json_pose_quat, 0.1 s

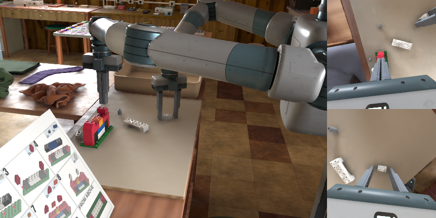R 529 -168 30, 0 1 -100, -80 -60 0, 58. L 735 -22 125, -1 4 -100, -100 -6 0, 2. Base. Camera 254 974 580, 23 -89 -41, -96 -26 3
{"right": {"position": [0.529, -0.168, 0.030], "rotation": [0.003, -0.896, 0.445, 0.001], "gripper": 0.058}, "left": {"position": [0.735, -0.022, 0.125], "rotation": [0.011, -0.728, 0.685, 0.015], "gripper": 0.002}, "base": [0.000, 0.000, 0.000]}

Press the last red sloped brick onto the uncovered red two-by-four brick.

{"right": {"position": [0.529, -0.169, 0.030]}, "left": {"position": [0.735, -0.011, 0.124], "gripper": 0.006}}
